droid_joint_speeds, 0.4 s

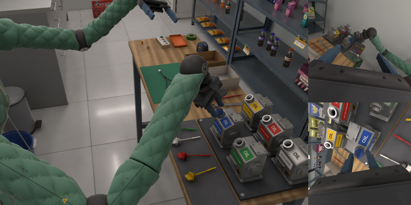R joints 63 37 -50 97 -132 92 96, 932 -226 995, 50 1 -87, -70 -59 -41, 38. L joints 57 35 -29 105 -83 65 -2, 817 95 1218, 25 -92 -30, -88 -35 33, 110. Torso joints 630. Camera 537 -927 1630, 18 77 -62, 97 -23 0

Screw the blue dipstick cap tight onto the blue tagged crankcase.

[0.25, 0.13, -0.39, 0.00, 0.20, -0.20, -1.92, 0.66, 0.00, 0.00, 0.00, 0.00, 0.00, 0.00, 0.00, 0.00, 0.000]
